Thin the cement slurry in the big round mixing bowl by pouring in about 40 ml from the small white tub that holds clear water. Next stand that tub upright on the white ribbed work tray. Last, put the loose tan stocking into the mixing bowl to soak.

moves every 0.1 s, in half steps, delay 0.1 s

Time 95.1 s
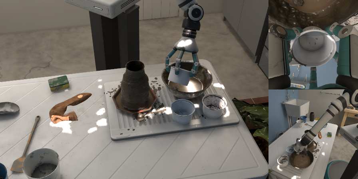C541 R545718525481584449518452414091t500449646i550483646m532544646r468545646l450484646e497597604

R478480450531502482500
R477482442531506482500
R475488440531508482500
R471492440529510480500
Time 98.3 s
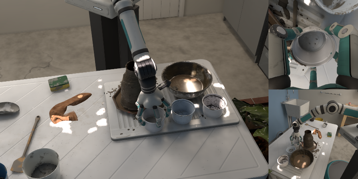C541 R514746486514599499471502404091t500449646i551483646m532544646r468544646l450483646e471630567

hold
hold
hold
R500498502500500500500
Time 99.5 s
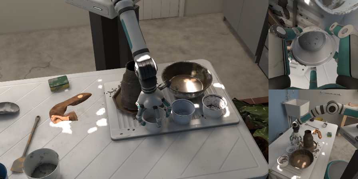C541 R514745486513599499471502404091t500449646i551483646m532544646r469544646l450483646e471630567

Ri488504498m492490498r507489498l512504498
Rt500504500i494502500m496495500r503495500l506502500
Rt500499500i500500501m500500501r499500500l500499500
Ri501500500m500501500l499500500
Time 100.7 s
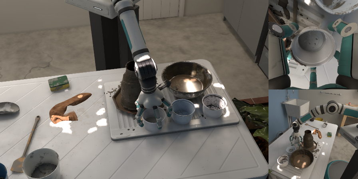C541 R514746486513599499471503404111t500437647i560480646m538552646r463552647l440480647e471630567

hold
R498494502
R498488502500500498500
R498470504
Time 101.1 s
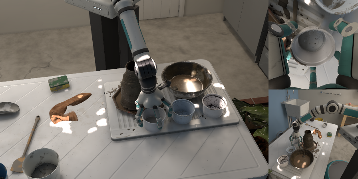C541 R514745486513599499471503404116t500434647i562480646m539553646r461553647l438479647e471630567

R498450504
R492426499
R482410495500502500500
R461412485498506500500
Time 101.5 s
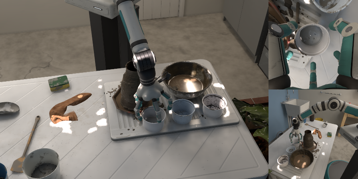C541 R513735486514599499471503404116t500434647i563480646m539553646r461553647l438479647e470622569

R434426477496510500500
R414446473492514499500
R404460475488516499500
R398474484486516501500
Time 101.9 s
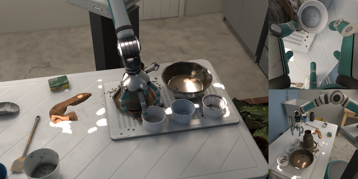C541 R497719480515599492463498407116t500434647i563480646m539553646r461553647l438479647e463610571

R397482490486516503500
R394490498484516503500
R392496504482516503500
R393500514482516503500
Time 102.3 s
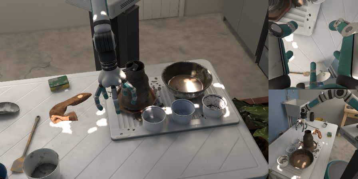C541 R474716477511597480452487413116t500434647i563480646m539553646r461553647l438479647e452599574

R395502522482516503500
R398506532482516505500
R401510540482514505500
R403512548482514503500
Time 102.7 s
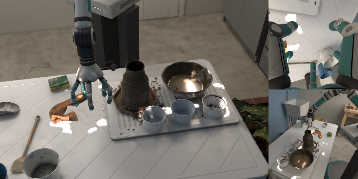C541 R451717482505594466443475422116t500434647i563480646m539553646r461553647l438479647e443590579

R406514553482514503500
R424514550486512505500
R445510542490508505500
R457508537492506503500
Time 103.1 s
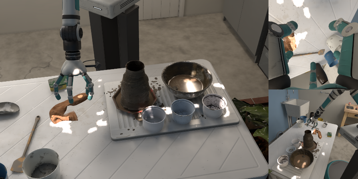C541 R433720492499589455437464431116t500434647i563480646m539553646r461553647l438479647e436584584

R457508537492508503500
R448514550490508503500
R435520569490510503500
R434524579490512501500
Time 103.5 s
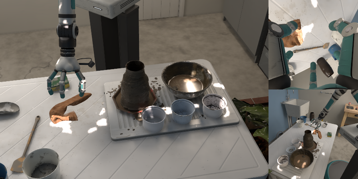C541 R423723502495586449434459438116t500434647i563480646m539553646r461553647l438479647e432582586

R440524579490512501500
R455524566494510502500
R472522548498508502500
R484516531
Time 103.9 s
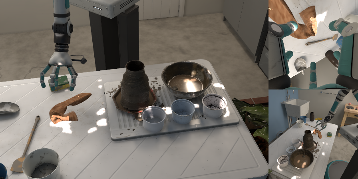C541 R411728517490583445429455446116t500434647i563480646m539553646r461553647l438479647e426581588

R493510517500502500500
R497506508500502500500
hold
hold
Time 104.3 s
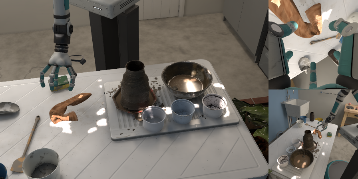C541 R410731520489583445429455447116t500434647i563480646m539553646r461553647l438479647e424583587

R500498502
hold
hold
R502498504
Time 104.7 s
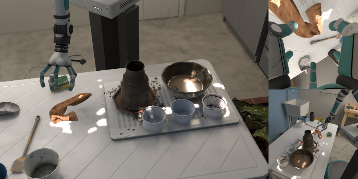C541 R410731520489583445428455447116t500434647i563480646m539553646r461553647l438479647e424583587

hold
hold
R500502500t500502500i499500500m499499500r501500500l501500500
R500506500t500506500i496501500m497496500r503497500l504502500
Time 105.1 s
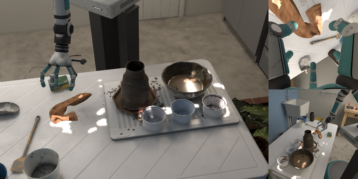C541 R410731520489583445428455447116t500434647i563480646m539553646r461553647l438479647e424583587

R498512498i495502500r503496500l505502500
R498518498t500503500i495502500m497496500r503496500l505502500
R498524496t500501500i495502500m497496500r503496500l505502500
R498530494i495501500m497496500r503496500l505502500
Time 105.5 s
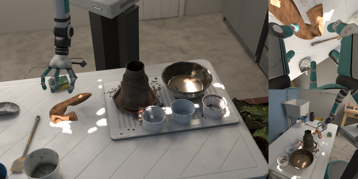C541 R410735519489583445428455447106t500439647i558482646m536549646r464550647l442481647e424585585

R497532492t500502500i495501500m497496500r503496500l505501500
R498534494t500505500i495501500m497496500r503496500l505501500
R498534496i495502500m497496500r503496500l505501500
R498532496t500505500i495502500m497496500r503496500l505502500
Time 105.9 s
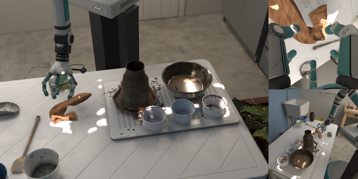C541 R409743517489583445428455447096t500443647i552483646m533544646r468545647l448483647e422592579

R500532494t500505500i495502500m497496500r503496500l505502500
R500532496t500505500i495501500m497496500r503496500l505502500
R500526498t500505500i495501500m497496500r503496500l505502500
R498518500t500505500i495501500m497496500r503496500l505502500
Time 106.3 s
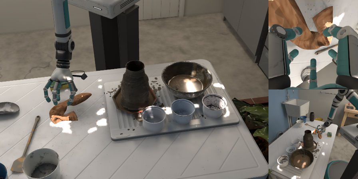C541 R409750516489583445428455447084t500449647i546485647m529540646r471541647l454485647e422598575

R498512500t500505500i495502500m497496500r503496500l505502500
R498510500t500505500i495502500m497496500r503496500l505501500
R500506500t500505500i495502500m497496500r503496500l505501500
R500502502t500505500i496502500m497496500r503496500l505501500
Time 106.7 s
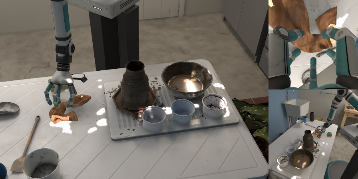C541 R409753515489583445428455447072t500455647i540487647m526535646r474536647l460487647e421602573

Rt500505500i496502500m497496500r503496500l505502500
R500500502t500505500i495501500m497496500r503496500l505502500
R500500502t500505500i495501500m497496500r503496500l505502500
R500500502t500505500i495501500m497496500r503496500l505502500
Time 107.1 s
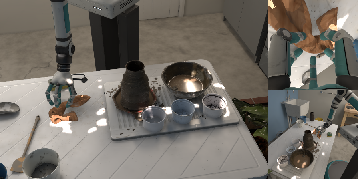C541 R409754515489583445428455447060t500462646i535489647m522530646r478531647l466489647e421602572

R498500502t500505500i496502500m497496500r503496500l505501500
R498502502t500505500i496502500m497496500r503496500l505501500
Rt500505500i495502500m497496500r503496500l505501500
R500500502t500505500i495501500m497496500r503496500l505502500
